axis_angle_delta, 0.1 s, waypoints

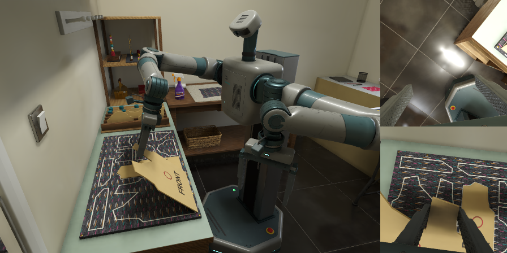R 633 143 195, 32 -5 -95, -23 -97 -2, 57. L 334 512 173, 0 0 -100, 57 -82 0, 128. Base. Camera 760 949 679, -35 -83 -44, -92 39 -1

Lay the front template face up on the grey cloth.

right position: 5.8 -1.3 -7.7; rotation: 0.16 0.99 -0.01 8.2; gripper: 4.7
left position: 0.0 0.0 0.0; rotation: 0.17 -0.05 -0.98 0.1
base: 0.0 0.0 0.0
